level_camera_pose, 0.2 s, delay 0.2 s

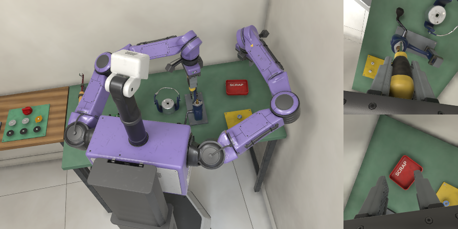R 242 1053 1020, 13 93 33, 67 17 -72, 44. L -12 988 852, 0 100 0, -30 0 95, 30. Base. Camera 1281, -8 82 57, 100 9 0
R560763505513593533567517428044 L497747463500600500470500595030 B500500500

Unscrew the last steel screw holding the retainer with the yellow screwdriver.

L497746463500600500512500599000
